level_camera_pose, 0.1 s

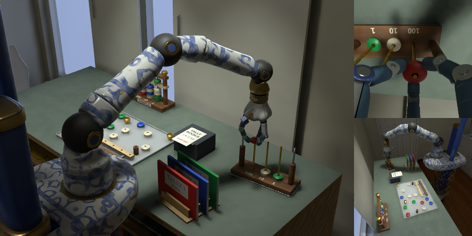R 255 877 1427, 0 100 1, -41 -1 91, 27, tips 0 -18 146, 20 11 147, -20 13 146. Base. Camera 1029, -1 49 87, 100 1 0
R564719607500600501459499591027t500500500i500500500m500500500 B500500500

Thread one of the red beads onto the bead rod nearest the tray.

R564727607500600501459499591012t500510495i485492493m512493494
